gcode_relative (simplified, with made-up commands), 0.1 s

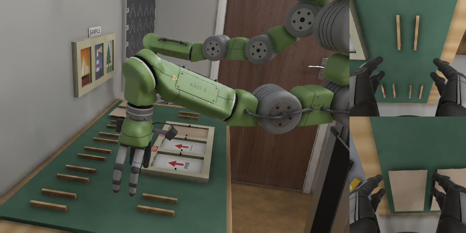R 653 -409 60, 2 0 -100, 1 100 0, 106, tips 18 -61 147, 18 61 147, -18 61 147, -18 -61 147. L 523 301 96, 7 0 -100, 0 100 0, 108, tips 18 62 147, 18 -61 147, -18 -62 147, -18 62 147. Base. Camera 352 924 489, 12 -93 -35, -99 -15 7

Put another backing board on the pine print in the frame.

T1 G91 G1 X-0.1 Y0.4 Z-3.6 A0.0 B0.0 C0.3 S105.7
T2 G91 G1 X0.0 Y0.0 Z0.0 A0.0 B0.0 C0.0 S107.4
